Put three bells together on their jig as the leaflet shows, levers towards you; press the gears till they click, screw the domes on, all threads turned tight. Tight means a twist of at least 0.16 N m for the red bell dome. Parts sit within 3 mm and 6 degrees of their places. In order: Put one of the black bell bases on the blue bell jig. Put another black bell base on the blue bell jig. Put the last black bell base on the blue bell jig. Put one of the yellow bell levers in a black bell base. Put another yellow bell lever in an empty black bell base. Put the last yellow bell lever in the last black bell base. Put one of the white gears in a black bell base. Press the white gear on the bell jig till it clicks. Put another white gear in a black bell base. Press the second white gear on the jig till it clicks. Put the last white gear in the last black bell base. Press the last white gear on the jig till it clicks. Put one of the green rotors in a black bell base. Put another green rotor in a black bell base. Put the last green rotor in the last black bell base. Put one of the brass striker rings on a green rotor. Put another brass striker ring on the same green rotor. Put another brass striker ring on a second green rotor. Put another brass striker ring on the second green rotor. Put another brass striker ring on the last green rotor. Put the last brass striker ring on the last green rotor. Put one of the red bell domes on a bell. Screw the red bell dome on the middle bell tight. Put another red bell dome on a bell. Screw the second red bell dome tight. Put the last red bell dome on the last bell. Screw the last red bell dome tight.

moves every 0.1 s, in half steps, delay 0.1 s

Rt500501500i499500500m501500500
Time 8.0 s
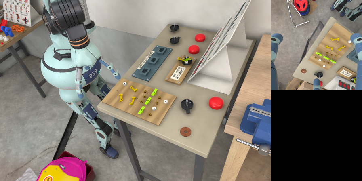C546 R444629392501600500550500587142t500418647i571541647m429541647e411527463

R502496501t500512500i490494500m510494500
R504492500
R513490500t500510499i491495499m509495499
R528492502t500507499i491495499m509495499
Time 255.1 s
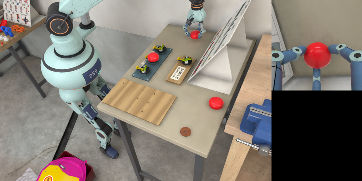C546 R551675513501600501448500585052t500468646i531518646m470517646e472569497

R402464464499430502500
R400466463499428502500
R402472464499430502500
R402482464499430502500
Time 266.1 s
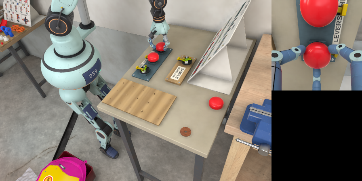C546 R507677497500600500471500596052t500466646i530517646m470517646e454545487

R500500500500614500500
R502500501500612500500
R502500501500614500500
R502500501500612500500
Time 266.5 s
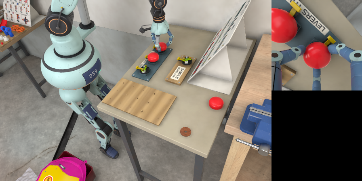C546 R507677497500600500553500585052t500466646i531517646m471517646e454545488

R502500501500614500500
R502500501500614500500
R503500499499616497500
R501500498499614497500
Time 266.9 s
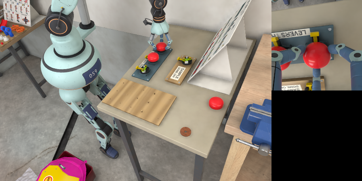C546 R507677497500600500600500503052t500466646i530516646m471517646e454545488

R500500500500612500500
R503500499500614500500
R503500499500616500500
R501500498501616498500
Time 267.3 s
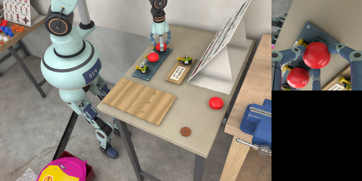C546 R507677497500600500575500433052t500466646i530516646m470516646e454545488

R501500498499614497500
R500500500498614499500
R500500500500612500500
R501500498500612500500
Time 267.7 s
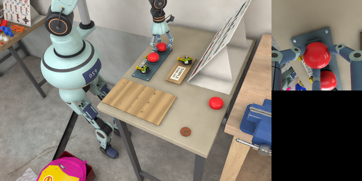C546 R507677497500600500498500400052t500466646i530516646m470516646e454545488

R501500498498612499500
R500500500498614499500
R500500500500610500500i487494496m513495496
R501500498500590500500
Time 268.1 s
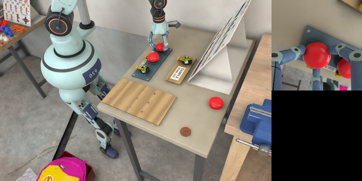C546 R507677497500600500418501442052t500466646i530517646m470517646e454545488

R501500498500562500500
R500500500500534500500
hold
hold
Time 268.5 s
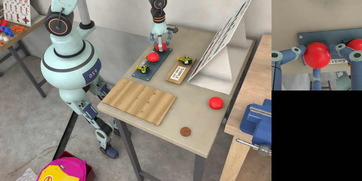C546 R507677497500600501408501461052t500466646i530517646m470517646e454545487

Rt500508498i490495497m509495497
R501498498498498499500t500503499i497498499m503498499
R501498498498494499500t500499500i501500500m499501500
R500500500500484500500t500497500i503501500m498502500
